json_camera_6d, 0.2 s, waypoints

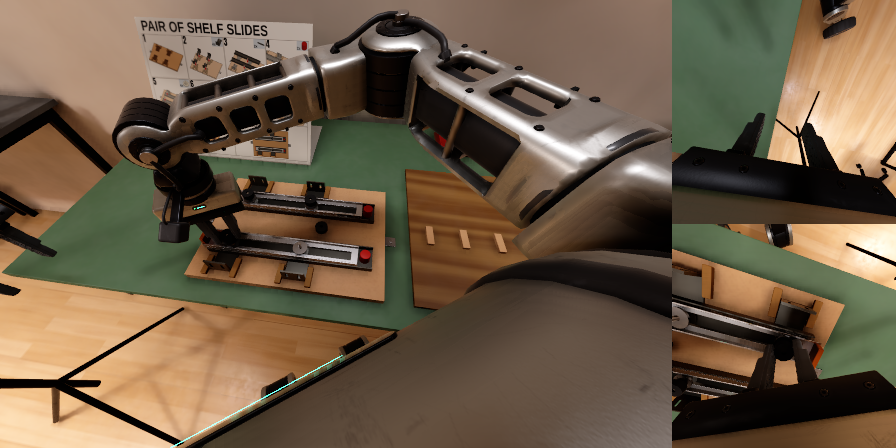R -208 19 426, 0 58 82, -93 30 -22, 25. L -473 68 340, 0 58 81, -14 81 -58, 52. Base. Head -25 54. Camera 393, 0 -58 -81
{"right": {"position": [-0.208, 0.019, 0.426], "rotation": [0.373, 0.758, -0.536, -0.928, 0.301, -0.219], "gripper": 0.025}, "left": {"position": [-0.473, 0.068, 0.340], "rotation": [0.990, 0.115, -0.081, -0.141, 0.805, -0.576], "gripper": 0.052}, "base": [0.000, 0.000, 0.000], "head": [-0.433, 0.950]}

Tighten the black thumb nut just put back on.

{"right": {"position": [-0.208, 0.020, 0.426], "rotation": [-0.115, 0.806, -0.581, -0.993, -0.096, 0.064], "gripper": 0.015}, "left": {"position": [-0.473, 0.068, 0.340], "rotation": [0.990, 0.115, -0.081, -0.141, 0.806, -0.576], "gripper": 0.052}, "base": [0.000, 0.000, 0.000], "head": [-0.432, 0.949]}
